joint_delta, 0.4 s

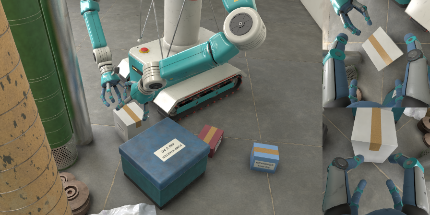R joints 58 15 -95 53 46 6 118, 386 39 103, 17 74 -65, 78 -50 -37, 66, tips 0 -40 123, 40 0 123, 0 40 123, -40 0 123. L joints 38 56 -55 95 83 -39 22, 391 210 205, -1 -59 -81, -100 3 -1, 126, tips 0 73 123, 73 0 123, 0 -73 123, -73 0 123. Torso joints 25. Camera 824 950 840, -47 -63 -61, -80 60 0

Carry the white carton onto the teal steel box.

R507472477458505518517501t500500500i500500500m500500500r500500500 L512393479330576515340500t500500500i500500500m500500500r500500500
